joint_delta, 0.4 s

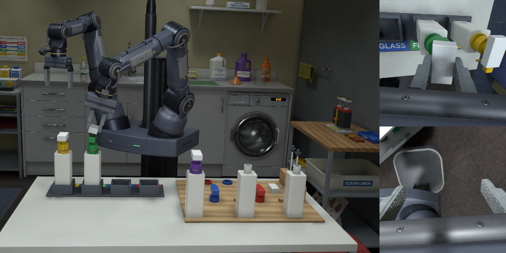R joints -2 -10 6 111 -19 83 11, 307 -260 356, 0 0 -100, 0 -100 0, 110. L joints -14 33 1 86 -11 55 48, 531 84 254, 13 -23 -97, 46 -85 26, 30. Torso joints 577. Base. Camera 1867 1034 635, -90 -38 -22, -40 91 5

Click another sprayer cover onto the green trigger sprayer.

L502499500501500500498471 B500500500
